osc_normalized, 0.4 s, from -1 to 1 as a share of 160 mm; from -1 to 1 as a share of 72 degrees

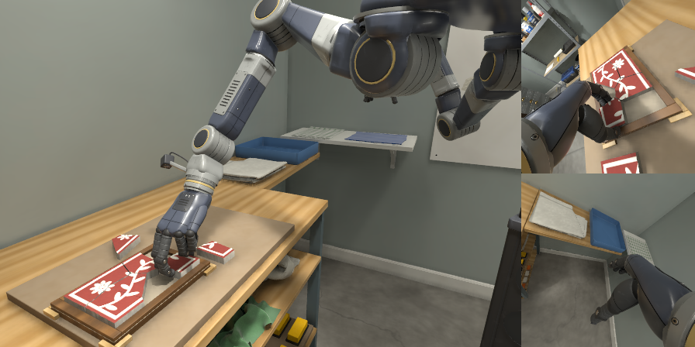R 508 -326 1177, 0 0 -100, 100 0 0, 96, tips 15 -12 123, 21 106 124, 4 106 125, -13 107 122, -28 104 102. L 309 497 912, 2 1 -100, 54 -84 0, 53, tips 15 -12 124, 23 -80 125, 6 -79 125, -10 -43 56, -22 -41 50. Base. Camera -235 653 1253, 81 -51 -29, -54 -84 0

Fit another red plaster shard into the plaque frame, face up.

[0.000, 0.000, 0.000, 0.000, 0.000, 0.000, -1.00, 0.000, 0.000, 0.000, 0.000, 0.000, 0.000, 0.000, 0.000, 0.000, 0.000, 0.000, 0.000, 0.000, 0.000, 0.000, 0.000, 0.000, 0.000, 0.000, 0.000, 0.000, -0.20, -0.009, 0.132, 0.012, 0.002, -0.078, 0.005, 0.005, -0.079, 0.013, 0.000, 0.000, 0.000, 0.000, 0.000, 0.000, 0.000, 0.000, 0.000]
